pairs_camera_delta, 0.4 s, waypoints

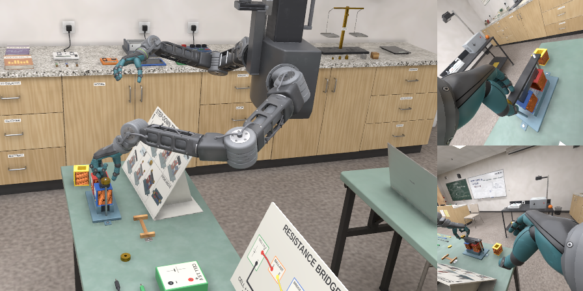R -374 -284 2173, 5 93 -36, -87 -13 -48, 69, tips 15 5 124, 21 88 126, 4 89 125, -12 89 122. L -383 102 1777, -10 90 43, 96 20 -20, 35, tips 15 -22 125, 24 -71 125, 7 -72 125, -10 -41 66. Base. Camera 1024, 8 -91 -42

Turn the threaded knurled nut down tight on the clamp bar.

R: position x=-2 y=-1 z=-1 rotation rx=+0.0 ry=+0.0 rz=+0.1 grip=-1 thumb thumb_x=+0 thumb_y=+0 thumb_z=+0 index index_x=+0 index_y=+0 index_z=+0 middle middle_x=+0 middle_y=+0 middle_z=+0 | L: position x=-21 y=+13 z=-36 rotation rx=+0.0 ry=+0.1 rz=+0.1 grip=-1 thumb thumb_x=+0 thumb_y=+0 thumb_z=+0 index index_x=+0 index_y=+0 index_z=+0 middle middle_x=+0 middle_y=+0 middle_z=+0 ring ring_x=+0 ring_y=+0 ring_z=+0 | base forward=+0 left=+0 turn_left=+0.0
